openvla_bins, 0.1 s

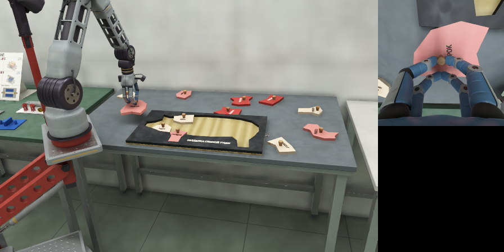R -293 -130 1729, 6 89 45, -21 46 -87, 11, tips 18 -13 146, 18 14 146, -18 5 145, -18 -5 145. Base. Camera 739, -6 -89 -45

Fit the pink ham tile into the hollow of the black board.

128 128 128 128 128 128 0 128 128 128 128 128 128 128 128 128 128 128 128 137 121 127
